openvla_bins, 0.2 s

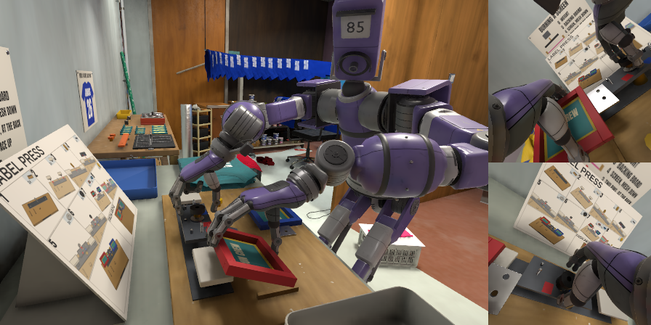R -110 107 655, -3 96 28, -99 1 -14, 60, tips 15 9 124, 24 84 125, 6 84 125, -10 40 66. L -2 147 506, -36 93 6, 88 32 35, 96, tips 16 20 119, 21 -111 121, 4 -110 125, -12 -110 120. Base. Camera 390, 3 -96 -29

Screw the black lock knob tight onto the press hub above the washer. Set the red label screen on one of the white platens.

129 128 128 128 128 128 160 128 128 128 128 128 128 128 128 128 128 128 128 129 128 128 128 128 128 255 128 128 128 128 128 128 128 128 128 128 128 128 130 127 128
